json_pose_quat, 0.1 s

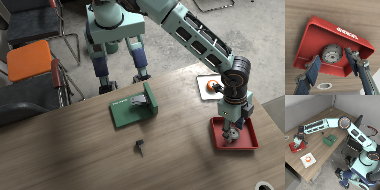R 694 350 40, 37 19 -91, -45 89 0, 61. Base. Camera 798 1 693, -47 8 -88, 25 97 -5
{"arm": {"position": [0.694, 0.350, 0.040], "rotation": [0.208, -0.228, 0.950, 0.049], "gripper": 0.061}, "base": [0.000, 0.000, 0.000]}

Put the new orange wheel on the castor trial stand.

{"arm": {"position": [0.684, 0.350, 0.075], "rotation": [0.204, -0.232, 0.950, 0.050], "gripper": 0.072}}
